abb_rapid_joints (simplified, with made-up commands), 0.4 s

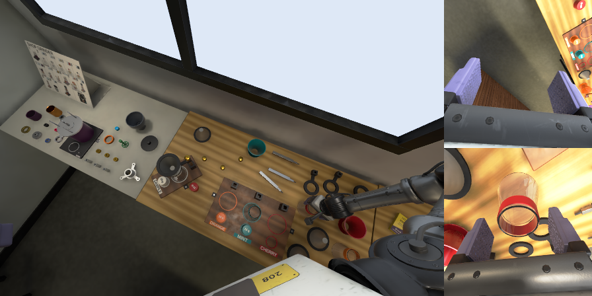R joints 23 74 -109 108 9 -32 155, 90 -439 109, 0 0 -100, 92 39 0, 77. L joints 9 90 11 133 104 -105 45, 313 410 622, 0 0 -100, 0 -100 0, 94. Torso joints 638. Base. Head -20 69. Camera 213 -19 961, 34 -12 -93, -34 -94 0
T_ROB_R: MoveAbsJ [22.7,74.4,-108.9,107.7,8.8,-32.2,154.7], v10, fine, tool0;
T_ROB_R: g_MoveTo 76.8;
T_ROB_L: MoveAbsJ [8.5,89.8,11.4,132.9,103.8,-104.6,44.7], v10, fine, tool0;
T_ROB_L: g_MoveTo 94.0;
Set_torso [638.3];
Set_base [0.0,0.0,0.0];
Set_head [-20.0,68.8];

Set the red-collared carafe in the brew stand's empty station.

T_ROB_R: MoveAbsJ [20.8,70.8,-107.8,102.0,8.2,-30.0,155.8], v80, fine, tool0;
T_ROB_R: g_MoveTo 73.3;
Set_head [-19.9,68.8];
